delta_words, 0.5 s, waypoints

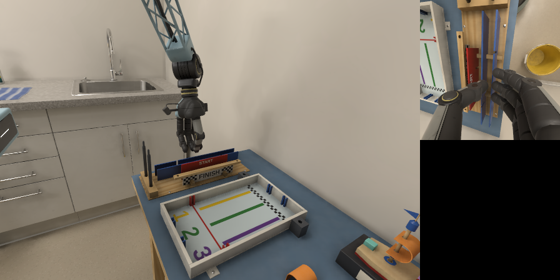R -39 345 685, 12 97 -23, -47 26 84, 6, tips 0 -16 175, 30 13 177, 0 13 177, -30 13 177. Camera 1217, 3 42 91, 100 -6 0

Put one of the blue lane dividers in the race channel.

R down 28 near 2 ccw 1 tipright 1 open 3t500499501i500502500m500502500r500502500
